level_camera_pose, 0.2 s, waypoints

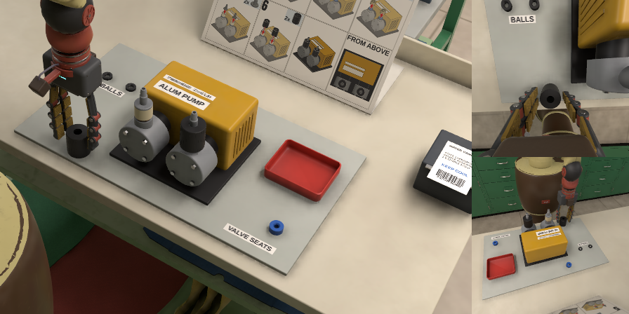R -203 1024 1031, 0 100 0, 86 0 -51, 56. Camera 1880, 6 72 69, 100 -9 0
R449756508500600500586500449056

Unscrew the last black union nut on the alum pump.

hold
